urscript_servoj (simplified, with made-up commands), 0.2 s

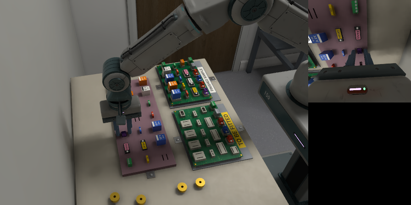R joints -2 52 -6 77 6 52 -96, 677 -22 20, 0 0 -100, 100 0 0, 25. Torso joints 547. Base. Camera 711 566 730, -15 -69 -71, -98 22 0
servoj([-0.0303, 0.9018, -0.1114, 1.3442, 0.1110, 0.9044, -1.6790])
rq_move(197)
set_torso([0.547])
set_base([0.000, 0.000, 0.0000])

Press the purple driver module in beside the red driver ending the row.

servoj([-0.0246, 0.9043, -0.1072, 1.3430, 0.1182, 0.9032, -1.6777])
rq_move(255)
set_base([0.000, 0.000, -0.0002])
